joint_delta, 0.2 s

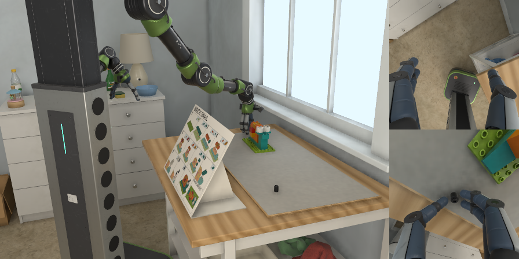R joints 17 34 43 10 -44 163, 675 -392 33, -10 1 -100, -99 8 10, 22, tips 0 -20 145, 12 19 146, -12 19 147. L joints 8 -2 122 37 -104 103, 476 220 206, 19 10 -98, 19 -98 -6, 126, tips 0 75 145, 12 -74 147, -12 -74 147. Torso joints 682. Base. Camera -1098 -1011 634, 84 44 -30, 45 -89 -4

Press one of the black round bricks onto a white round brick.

R501501494501506497493t500504500i500497500m500495500 B500500500
